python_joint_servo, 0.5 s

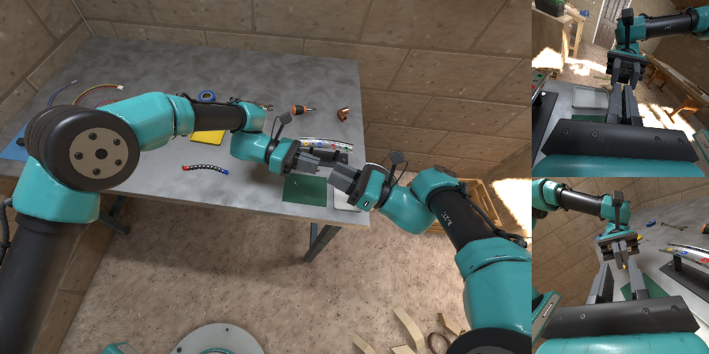R joints 1 57 66 74 80 73, 729 -44 143, 0 100 2, 96 0 -26, 26. L joints -1 57 72 81 73 66, 729 16 136, 13 -99 5, -96 -11 25, 3. Camera 385 -43 641, 43 25 -87, 51 -86 0
right.servo_j([0.010, 0.999, 1.160, 1.287, 1.392, 1.271])
right.gripper.move(0.026)
left.servo_j([-0.009, 0.991, 1.256, 1.419, 1.276, 1.150])
left.gripper.move(0.003)

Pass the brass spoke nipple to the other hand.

right.servo_j([-0.006, 1.005, 1.160, 1.296, 1.377, 1.268])
left.servo_j([-0.026, 1.025, 1.146, 1.309, 1.368, 1.258])
left.gripper.move(0.000)
